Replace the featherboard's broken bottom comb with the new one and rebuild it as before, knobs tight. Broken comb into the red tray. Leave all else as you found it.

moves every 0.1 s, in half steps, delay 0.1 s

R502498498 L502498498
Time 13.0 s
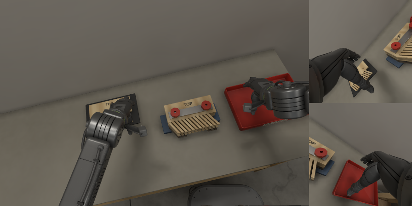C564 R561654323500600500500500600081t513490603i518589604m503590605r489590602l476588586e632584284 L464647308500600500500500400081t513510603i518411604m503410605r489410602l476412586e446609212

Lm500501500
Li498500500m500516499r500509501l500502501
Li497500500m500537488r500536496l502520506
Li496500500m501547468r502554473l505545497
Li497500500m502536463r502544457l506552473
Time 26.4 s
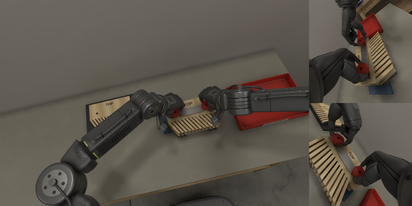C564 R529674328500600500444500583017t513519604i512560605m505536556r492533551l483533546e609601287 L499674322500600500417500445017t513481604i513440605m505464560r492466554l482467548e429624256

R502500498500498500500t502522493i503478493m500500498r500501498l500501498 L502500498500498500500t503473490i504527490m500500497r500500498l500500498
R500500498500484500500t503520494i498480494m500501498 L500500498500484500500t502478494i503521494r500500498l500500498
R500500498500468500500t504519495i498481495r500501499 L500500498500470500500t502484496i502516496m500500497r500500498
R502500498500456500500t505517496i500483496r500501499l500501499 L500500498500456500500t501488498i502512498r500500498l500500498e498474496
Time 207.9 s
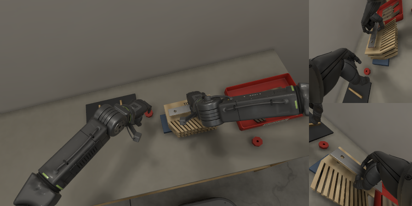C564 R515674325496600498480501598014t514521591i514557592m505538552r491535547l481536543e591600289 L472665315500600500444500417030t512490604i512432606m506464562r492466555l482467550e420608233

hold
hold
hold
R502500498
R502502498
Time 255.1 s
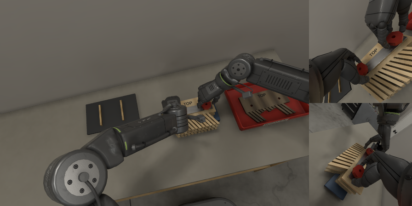C564 R529674329501600500407501462026t513513605i512566605m506537561r491535553l482533548e605622292 L500674323500600499520499402026t513487605i512434605m505463562r492466555l482467550e453592257

R500496496500470502500t502525493i503476493m500500497r500500498l501500498 Lt500496500i500504500m500500501r500500501l500500501
R502496496502500500500t503534486i505466486 L502498496500500500500t501490498i501510498m500500499r500500499l500501500
R502498498500546500500t502532487i505468487m500500497r500500498l501501498e538486494 L502498496500546500500t502478494i502521494m500500498r500500498l500500498e458518488
R502496500500590498500m500500497r500500498 L500498496500592500500t503472490i503528490
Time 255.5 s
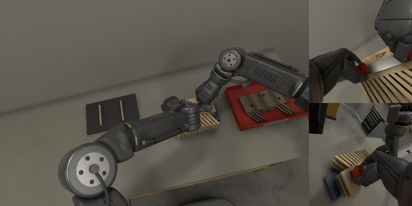C564 R529674328500600500422500438017t513519604i512561605m506537559r492534553l482533548e597623293 L500674323500600500547500412020t512483605i513438605m505463562r492466555l482467550e457594260

R502498498500624498500t503528490i503471490r500500498l500500498e590450476 L498498496500624500500t502476492i503525492m500500497r500500498l501500498
R502498498502640500500t504523493i501475492m500500497r500500498l500500498 L498500498500638500500t502478493i504523493m500500497r500500498l501500498
R502498498502638502500t505517495i498480494r500500498 L498500498502636500500t501482495i504520495r500500498
R502498496502630504500t508514497i495484496m500500498r500500498l500501498e510380470 L498498500502630498500t500487497i503516497m500500497r500500498l500500498e440556478
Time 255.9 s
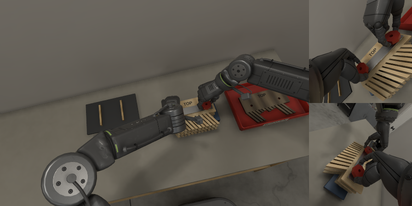C564 R529674329502600500401502487016t509520604i520561605m506537556r492534551l482533545e609616290 L500674322500600499494499400017t514481604i512439605m505463558r492466552l483467547e445597255

R500498498502620506500t505510498i499488498m500500498r500501498 L498498502504620496500t499491498i502513497r500500498l500500498
R502498496502608504500t501508499i499492499m500501498e426352464 L500498502502610496500t500493499i501511498m500500498r500500498
R504498494500600504500t499507499i499494499l500501499e430394472 L500498502502602496500t500494499i501508499m500500498
R504498494498602502500t499507499i500495499m500501500r500501499e458460492 L500498500502604496500i501507499m500499499r499499499l500499499
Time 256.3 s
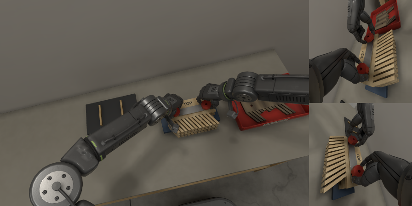C564 R529674329501600500415501552019t515518605i513561605m506537553r492535548l482534544e607596285 L500674322499600499434499425019t513483604i513439605m505463555r492466550l483467545e437607253

R504500498500616502500t500506499m500500501r500501500e484524514 L500500500500618498500t498490498i501509498
R502498500502632502500t501506499i501491499l500500501e478552528 L502500500500632498500i501511498m500499499
R500498502504644502500t502510498i502486498 L502500498500642498500t497488498i501512498r500499499l500499499
R500496500504628502500t501513496i502483496r500500499 L504498496498626496500t497487497i502514497e598528559
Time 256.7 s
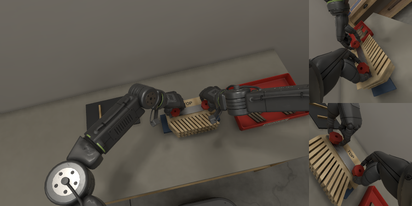C564 R529674328501600498457502590018t514519604i512563605m506538554r492536548l482535543e602593285 L499674323498600500403498476019t515482604i513439605m505462554r491466549l482466544e439620257

R500498498504588500500t500514497i502485497m500500499l500500499 L504498496498586496500r500499499
Rt500512497i501490497 Lt497489497i502513497r500499499
Ri501491498 Lt497489498i501512498
Rt501511498i501492498 Lt498489498
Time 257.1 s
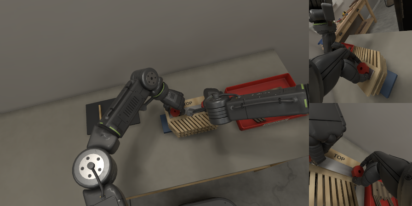C564 R529674328500600500511500599019t514517604i513560605m506537553r492536547l481535543e593596288 L499674322501600500405501530019t514482604i513439605m505462553r492465548l482465543e450623264

Rt501513497i501490498 L502498498500502500500t499487497i501512497
Rt501514497i501487497 Lt499488498i501511498
Rt501516497i501486497 Lt499490498i501509498
Ri502486497 Lt498491498i500508498
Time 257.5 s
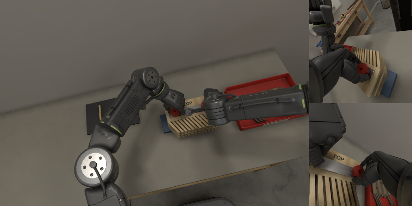C564 R529674328500600500514500599019t514518604i513561605m506537553r492536547l481535543e593596288 L500674322501600500405501532020t513483605i513440605m505462553r492464547l482465543e451623265

R502498500500502500500t501514497i502487497 Lt498493499i500507499
R502498500500506502500t501512497i502488497 L502498498500504502500m500501501r500500501l500500501e514484506
Rt500507499i500493499 L502498500500506502500t499496499i501504499m500500501e518482508
R502498500500502500500t500501500i500499500 L502498500500502502500t500499500i501500500m500499500r500500499l500500499e514482506
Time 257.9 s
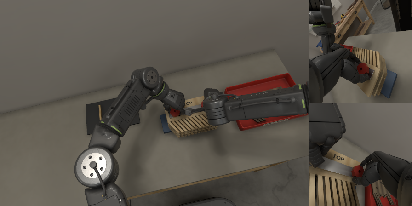C564 R529674328500600500514500599018t514518605i513561605m506537553r492536547l481535543e592596288 L500674322501600500406501533020t513483605i513439606m505462553r492464547l482465543e451623265

R500498498500478500500t500499500i499501500 L502498498500478500500t500500499m500499499r500500499l500500499
R500498498500434500500t500499500i500502500 L502500496500432500500t500501500i500499500
R498498496500394500500t500499500i500503500e578508492 L502498496500390500500t499502500i499498500e416464450
R500498496500368500500t500498500i500503500 L502498494500364500500t500502500i500497500
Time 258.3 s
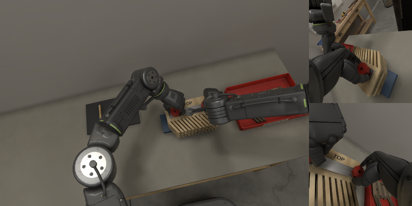C564 R529674328500600500506500600022t514516605i512562605m506537553r492536547l481535543e595597288 L500674323500600500403500524022t514485604i513438606m505462553r492464547l482465543e449620264

R502498494500360500500t500497500e592534492 L504496494502358498500t500503500i500497500e444410444
R504498496500364502500 L506496496502362498500
R504498498502372504500t500498500i500501500m500499503r500500501l500500501 L506498496502370496500m500501503r500500501l500500501e548344476
R504496502502392506500m500499505r500500503l500500502 L504496498502390496500i500499500m500501505r500501503l500501503
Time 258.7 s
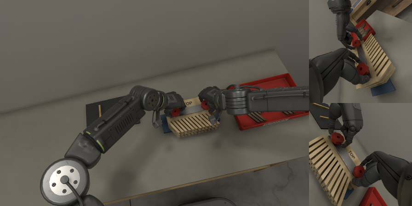C564 R529674328502600498439503580025t514513605i512565605m506537553r492536547l481535543e608600286 L500674322498600500412498453027t513487604i513435606m505462553r492464547l482465543e439608255

R502496502502412506500e526558508 L498496496502410496500t499500500r500502504l501502504e602366493
R502496500502426504500 L496494496502424498500m500500505r500502503l501501504e582414498
R500498498502432502500l500500501 L496496496500432498500m500501504r500502503l501501503e552458500
R498498496502424502500r500499501 L500498498500422498500m500501504r500500502l500500503e516498508
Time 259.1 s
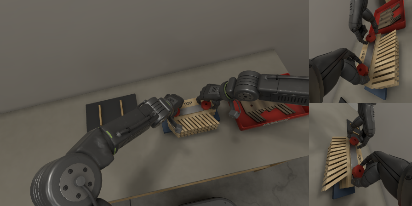C564 R529674328501600499407501538026t513512605i512566605m506536558r492536550l481535545e614608287 L500674322499600500448500414027t513488604i513434606m505463558r492466551l482467546e453586253

R500500498500402500500m500500501l500500501 L500498500502398500500r500500502l500500501e492536520
R500498498500378500500t499500500m500500503r500500502l501498503 L500498502502374500500r500500502l500500502e484568534
R500500500500362500500r500500503 L498494504504358500500e506574546
R498498498498372504500t500502500i501498500m500500503r500499505l501499504 L496494502504370500500t500498500i500502500r500499502
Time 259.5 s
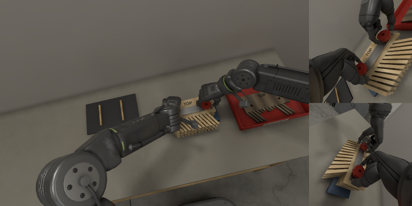C564 R530674328502600500400502491026t513512605i512566605m506536559r492535551l481534546e611618290 L500674322500600499495499400027t513488604i513434606m505464562r492467553l482467549e454588255

R498498496498408504500t501512498i502488498m500500501r500499502l501500501e414522516 L496496498504406500500t501487498i501512498m500500499r500499500l500500499
Rt501522495i502479495m500500498r500500499l500501499 Lt500496500i499504500m500500501r500499501l501500500
Rt502532489i504469489l500500498 Lt500496500i500504500
R502498496502518498500t503533487i505467487m500500497r500500498l500500498 L500498496500518500500t501484497i501516496m500500499r500500499l500500499
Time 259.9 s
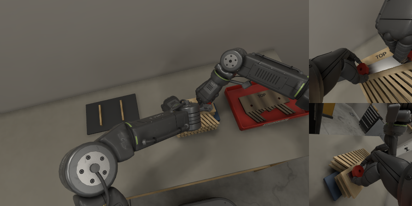C564 R529674328500600499420499439018t514519604i513562605m506536561r492534554l482533549e598623293 L500674323500600501550500413020t513483604i513439605m505464562r492466555l482467549e457594261

R502498500502564498500t503533487i506466486m500500497r500500498l501500498 L500500496498566500500t503471490i504529489m500500497r500500497l500500498
R502498500502606498500t503531488i504469488r500500498e586468482 L498500496498608500500t503471490i504530488e410530464
R502498500500634500500t503526491i503473491m500500497r500500498l500500498 L500500496500636500500t503473491i504527490m500500497r500500498l501500498
R502498500500640502500t503520494i503478494r500500498l500500498e574422470 L500500498500642500500t502477493i501524492m500500497r500500498l501500498
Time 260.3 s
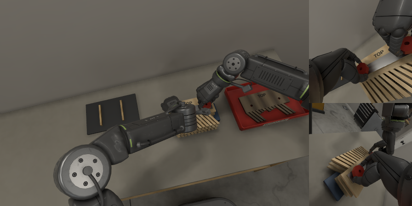C564 R529674328501600500409501459016t512520604i513561605m506536557r492534551l483533546e604622292 L500674322500600499529499404017t513481604i515439605m505464560r492466553l482467548e452595259

R502498500500634504500t501514497i502484497m500500498r499500498 L500500498502638498500t504481495i498521494r500500498
R504498498502626504500t499510498i502489498m500500498r499500498l500501498 L502498500502628498500t508483496i495520494m500500497r500500498l500500498e444562482
R504498496502618504500t498507499i501492499m500501498r500501498e478390476 L500498502504620498500t506487497i500516496r500500498l500500498e446602492
R502500496500612502500t498504499i501494499e474428486 L498498502502616496500t504491498i501512497m500500497r499500498
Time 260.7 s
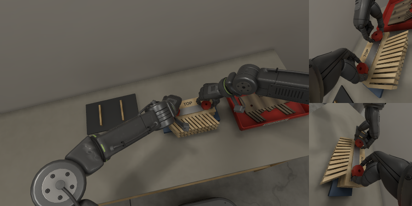C564 R529674329502600500405502530017t515519604i513562605m506536554r491534549l482534544e612608288 L500674322499600499456498410017t512481604i513439605m505464557r492466551l483467546e440601253

R502500496500612502500t498505499i500493499m500501500e476478500 L500500502502618496500t501494499i501507499l500499498
R504498498502622502500t500509498i500490498r500501500 L502500500500628498500t498496499i501506499m500499499r499499499l500499499
R502498500504634502500t501513497i501484497 L504500498500638498500t495494499i501508499
R502498500504644502500t502517495i503479494l500501500e414494516 L504500496498646496500t495489498i501512498l500499500e586556564
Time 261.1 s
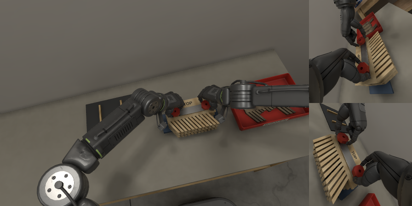C564 R529674328502600498439503579018t513519604i513563605m506538553r492535548l482534543e609600286 L499674323499600500412499453019t517482604i512439605m505463554r491466549l482466544e436618255

R500498500504636502500m500500499r499501499e398486513 L504500496498638496500t496485497i502516496r500499499e604522565
R500498500504600502500t501517496i502481495 L504498496498604496500m500499499l500499499e594490553
R500498498504558500500t500512498i500488498 L504498498500562498500t498491498i502511498m500500499
R500498498502524500500t501504500i500498500m500500501r501499500 L504498498500526500500t500498500i501502500m500501500r500501500l500501500
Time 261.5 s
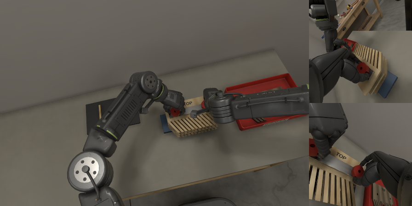C564 R529674328500600499505501600018t513518604i514560605m506538553r491536547l482535543e596598288 L499674323500600500403500523018t515482604i512439605m505462554r491465548l482465544e448623264

R500498498500492500500t501501500i500501500m500500501r501499501 L504498498500492500500t501500500i500498500m500501501r500501501l500501501e500484498
R500498498500446500500t501500500i500502500e538500496 L502498496500444502500t500501500i499498500
R498500498500402500500t501500500i500502500 L502498494500400502500t500501500i500497500
R500500496500370500500t501499500i500503500e588512490 L502498494500370500500t500502500i500497500
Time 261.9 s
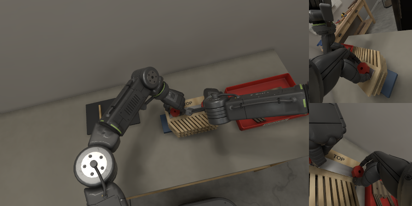C564 R529674328500600500508500600021t512516605i514562605m506538554r492535548l482535543e594597288 L500674323500600500404500526021t516484605i512438605m505463554r492466548l481466544e450620264

R502498494500360500500t500499499 L504496494500358498500t500503500i500497500
R504498494500362500500t500499499i500501500e582540494 L506496496502360496500e476392456
R504496498502370504500 L508496496502368496500t499502500m500500502r500500501l501500501
R504496500502388506500t500498500m500499503r500500502l500499501e546558504 L506496496502388496500t498501500m500500505r500500503l501501503
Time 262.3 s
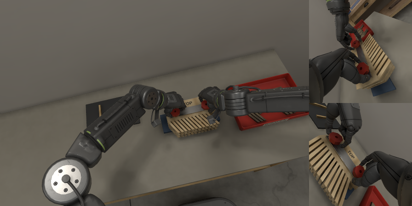C564 R529674328502600498443502582024t514515604i514565605m506538554r492535548l482535543e608599286 L500674323498600499410498457025t516486605i512434605m505463554r492466548l481466544e439610255

R502496502502408506500 L502496496502408496500m500500505r500501503e604358493
R502496500502424504500 L496494496502424496500t498500500m500500504r500501503e590400496
R500498498502432504500i500499500r500499501l500500501 L496496496500432498500r500500502l500500501e566440500
R500498498500430502500 L498498496500430498500m500500502r500500502l500500502e528484504
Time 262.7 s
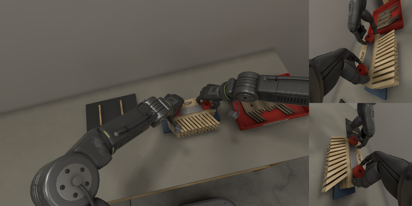C564 R529674328501600499408501540025t514513604i514566605m506537556r492535550l482534544e614608287 L501674322499600500446500416027t514488605i512434605m505463559r492467552l482467547e451587254

R500500498500410500500 L500500500500408500500m500500502l500500502e498524516
R500500498500386500500m500500501r500500501l500500501 L500500502502384500500r500500502e484558528
R500500500500366502500 L498496504504364500500m500500501l500500501e494576542
R498498498500364504500t499500500i499500500m500500506r499499505l501498505e392546529 L496494502504364500500t500497500i501503500r500499502l500500501
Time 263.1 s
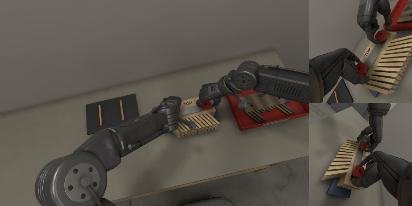C564 R530674328502600500400502497025t514513604i514565605m506537557r492535551l482534545e612618290 L500674322500600498488498401027t513488605i512434605m505463562r492467554l482467549e454587255

R498498498500396504500t500508500i500492499m500500504r499499504 L496494498504394500500t500491499i501508499r500499500e534542538
R500496494500436502500t500516498i501483497m500500501r500500501l501499501e432500512 L498496496502434500500t500497500i501503500r500500501
R502498496500474500500t502527493i503474492m500500497r500500497 L502498494502472500500t500497500i500502500
R502498496500504498500t503534486i505466485r500500497 L502498496500504502500t502484497i502516497m500500499r500500499l501500499
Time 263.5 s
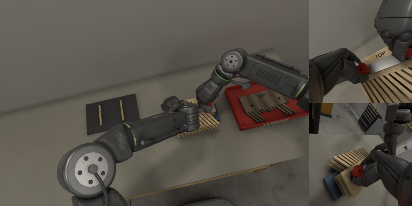C564 R529674329500600500420500440019t513518604i513562605m506537561r491534555l482533549e598623293 L500674323500600500547500412021t513484604i513438605m505463562r492466555l482467550e457594260

R502498498500550498500t503530488i505469487m500500497r500500498l500500498 L500498498500552502500t503470490i504529490m500500497r500500497l501500498e464502484
R502498498502594498500t503530489i505469489m500500497r500500498 L500498498500596500500t504466486i505534485e424520470
R502498498502626500500t503526491i504473491r500500498l501500498 L500498496500628500500t503471490i502528489m500500497r500500498l501500498
R502498500502640502500t502521493i504477493m500500497r500500498l501501498e582430470 L500500498500642500500t505473491i498526490m500500497r500500498l500500498
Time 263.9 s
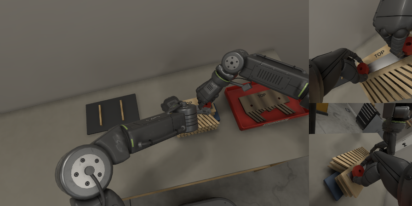C564 R529674328501600500411501454017t513520604i512561605m506537557r492534551l482533546e602621292 L500674323500600500532500405017t511481604i518440605m505463560r492466553l482467548e453595259

R502498500500636504500t501515496i502482496r500500498 L498500498500638500500t504478493i502522493r500500498e428536466
R502498496500628504500t502510498i497487497m500500498r500501498l500500498 L498498498502632498500t501484496i503517496m500500497r500500498l500500498
R502498496502618504500t501508498i499490498m500501498l500500499 L498498500502620496500t500489498i502513498r500500498
R502498496500610504500t500506499i500492499m500501499e438372472 L498498502504614496500t500493499i502510499m500500498r500500498l500499498
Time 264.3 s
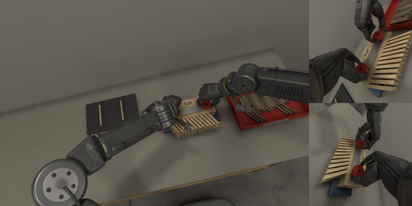C564 R529674329502600500403502525017t513519604i513562605m506537554r492534549l483534544e612608288 L500674322499600498460498408017t514480604i512438605m505463556r492467551l482467546e441600253

R504498496500604502500m500501500r500501499l500501500e448420482 L500498502502608496500t499496499i501507499m500499498r500499498
R502498496500612502500t501511498i501488498e472488502 L500500502502616496500t498496499i501505499m500499499
R502498498502626502500t501514497i501484496e482538520 L502500500500628498500t497497499i501504499m500500501r500498500l500500501
R502498502504638502500t502512497r499501499l500501499 L502498500500640496500t496497499m500501503r500499502
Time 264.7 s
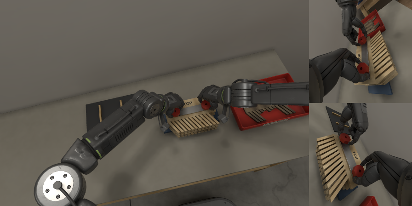C564 R529674328501600498433502574018t513519604i513563605m506538553r492535548l482534544e605593284 L499674323499600500415499447019t515482605i512438605m505463554r492466549l482466544e436614254

R500498502504644502500i502485497 L504498496498646496500t496492498i501509498e598550567
R500496500504616502500t501511497i502486497m500500499e418504514 L504498496498618494500t497486497i502515497m500500501r499500500
R500496498502574500500t500514497i502486497 L504498494498576496500t499478494i503523494m500499499l500499499
Rt500516497 Lt500476493i503525492m500500498r500500498
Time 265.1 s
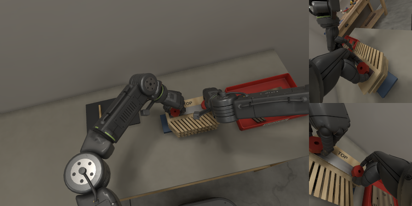C564 R529674328500600499498501600019t514517604i513560605m506538553r491536547l482535543e597598288 L499674323499600500401499517019t513482604i513438605m505463557r492465550l482466545e447623263

Rt501517496i501486497 Lt500478493i503522493m500500498r500499498l500499498
R502498496500504500500t501516497i501487497 Lt500480495i503519495m500500498
R502498498t502514497i501488497 Lt500483496i503516496r500499498
Rt502512498i501490498 Lt500486497i501513497m500499498
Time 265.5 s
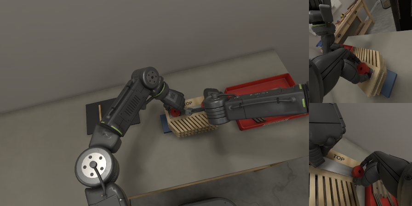C564 R529674328500600500513500599019t513518604i513560605m506538552r491536547l482535543e593597288 L500674323500600499405500532018t512482604i514440605m505463554r491464548l482465543e451624265

Rt502510498i501492498 Lt500489498i500510498
R502498498500504500500t501509498e498502500 L502498498500502500500t500491499i500508499e510490504
R502498498500506500500t501508499i501493499e492502500 L502498498500506500500t501492499i501507499e514482508
Rt500504500i500497500 Lt501496499i501503499e516480506
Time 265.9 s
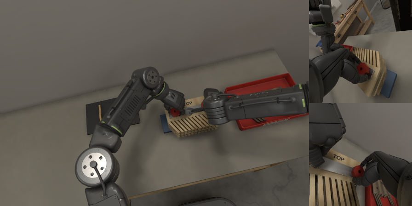C564 R529674328500600500514500599019t513517604i513561605m506538552r491536547l482535543e593597288 L500674322500600499405500532020t511483604i513440605m505462552r492464547l482465543e451624265

R502498498500500500500t500499500i500501500 L502498498500500500500t500499500i500501500
R500498498500466500500t500498500i500501500 L502498498500464500500t499500500i500499500
R498498498500420500500t500498500i500502500e560506496 L500498496502420500500t499501500i500499500
R498498496500380500500t500498500i500502500 L500498496502380502500t500501500i500498500
